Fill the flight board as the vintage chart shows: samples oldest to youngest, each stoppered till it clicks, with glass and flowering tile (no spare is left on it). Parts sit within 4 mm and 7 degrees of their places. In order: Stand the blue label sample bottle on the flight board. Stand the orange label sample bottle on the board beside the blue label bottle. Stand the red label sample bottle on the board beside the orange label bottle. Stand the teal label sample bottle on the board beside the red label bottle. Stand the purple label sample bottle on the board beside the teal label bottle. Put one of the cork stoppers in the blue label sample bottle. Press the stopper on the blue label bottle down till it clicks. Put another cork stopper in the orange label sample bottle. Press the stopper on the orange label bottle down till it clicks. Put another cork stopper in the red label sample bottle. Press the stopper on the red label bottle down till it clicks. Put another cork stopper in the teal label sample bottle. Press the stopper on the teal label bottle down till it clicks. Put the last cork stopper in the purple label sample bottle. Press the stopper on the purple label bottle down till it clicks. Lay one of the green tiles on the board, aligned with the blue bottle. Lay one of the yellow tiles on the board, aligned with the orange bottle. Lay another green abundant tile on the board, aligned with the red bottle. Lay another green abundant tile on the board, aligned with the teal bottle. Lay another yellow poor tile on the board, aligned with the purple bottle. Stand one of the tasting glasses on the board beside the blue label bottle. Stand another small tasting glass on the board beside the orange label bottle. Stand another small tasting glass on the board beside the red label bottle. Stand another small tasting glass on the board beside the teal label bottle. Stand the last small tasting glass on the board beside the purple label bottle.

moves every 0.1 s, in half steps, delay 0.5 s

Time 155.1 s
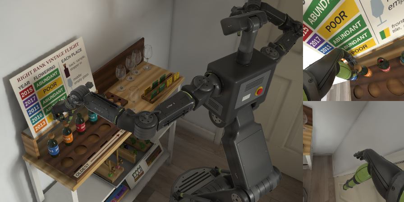C540 R626728686500600500465500593096t515488623i521606624m504606625r487607622l472604602e702716666 L414765535497600502592503461010t515466623i524441625m506441624r490460566l479461559e504726488

L503518499498500499500t499505501
L503524499
L501530498t499505501
L499532497t500506502m500498502
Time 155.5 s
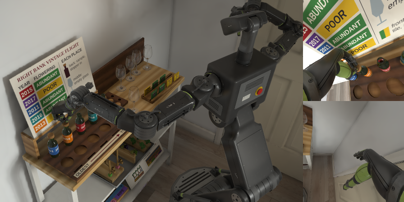C540 R626728686500600500465500593096t515488623i521606624m504606625r487607622l472604602e702716666 L414766535497600502592503461004t516462623i523443625m506442625r490460565l479461559e504726487

L500534496t500504501m500497502
Lt501498500i500502499m500499501r500500499l501500499
Lt502493498i499505499m500502500r500500497l501500497
Lt502489497i499506498m500504499
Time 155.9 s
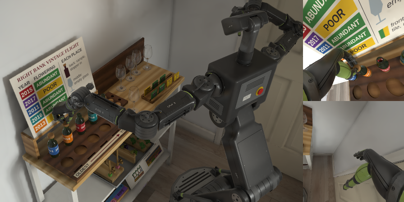C540 R627728686500600500465500593096t515488623i521606624m504606625r487607622l472604602e702716666 L414767535496600502592504461008t515464623i523439625m506441624r490460566l478461560e504726487

L497534497t503487496i499507498m500505499r500500497l501500497
L497532497t503489497i499506498r500500497l501500497
L495524496t503492498i499506498m500501500
L495516496t502495499i499505499m500498501r500500497l500500498
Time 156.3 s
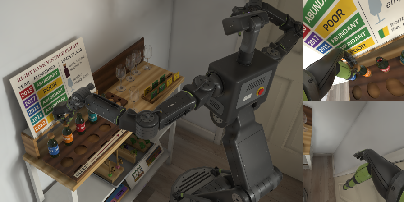C540 R628728686500600500465500594096t515488623i521606624m504606625r487607622l472604602e702716666 L415767535495600502592505461007t514463623i523441625m506440623r490460566l479461559e504726487

L494504498t502498500i500504499m500496501r500499497l500500498
L497496497t502500500i500503499m500496501l500499498
L499490497t501502500i500501499m500497501l500499499
L502484501t501503501m500498501r499499500l500499501
